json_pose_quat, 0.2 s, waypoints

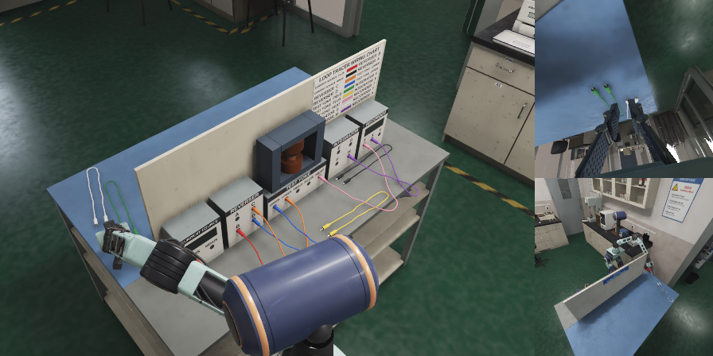R 780 123 914, 70 -17 -69, 23 97 -1, 22. Base. Camera -254 390 2096, 52 -49 -70, -68 -73 0
{"arm": {"position": [0.780, 0.123, 0.914], "rotation": [0.392, 0.105, 0.913, -0.051], "gripper": 0.022}, "base": [0.000, 0.000, 0.000]}

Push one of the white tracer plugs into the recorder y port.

{"arm": {"position": [0.837, 0.118, 0.903], "rotation": [0.432, 0.109, 0.894, -0.052]}}
